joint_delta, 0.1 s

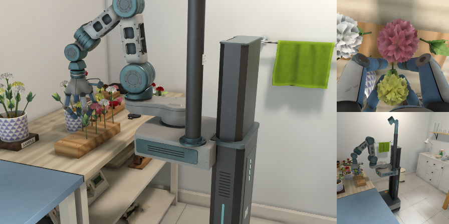R joints -9 -2 -2 138 0 44 -44, 471 74 916, 0 0 -100, 58 81 -1, 33, tips 0 -27 156, 26 0 155, 0 25 156, -25 0 156. Torso joints 584. Base. Camera -454 1178 1385, 41 -86 -31, -90 -43 1

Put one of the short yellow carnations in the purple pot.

R500499520509500471501484t500508501i494500502m500493502r508500502 B500500500
